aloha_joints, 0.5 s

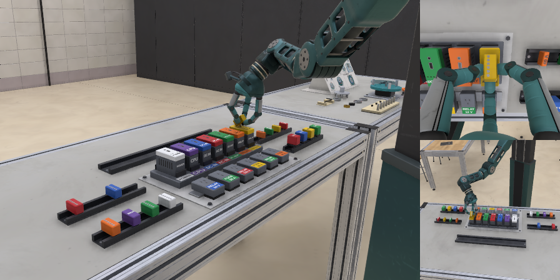R joints 3 45 50 47 -91 82, 644 70 907, 17 12 -98, 8 -99 -11, 15, tips 0 -17 151, 15 9 152, -12 7 149. Torso joints 716. Base. Camera -532 512 1245, 91 -26 -31, -27 -96 2
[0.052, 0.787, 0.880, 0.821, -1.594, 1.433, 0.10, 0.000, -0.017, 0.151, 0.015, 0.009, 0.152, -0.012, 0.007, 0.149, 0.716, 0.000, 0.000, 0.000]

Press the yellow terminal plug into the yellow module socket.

[0.052, 0.789, 0.877, 0.821, -1.593, 1.433, 0.02, 0.001, -0.007, 0.146, 0.003, -0.003, 0.144, -0.015, 0.009, 0.151, 0.716, 0.000, 0.000, 0.000]
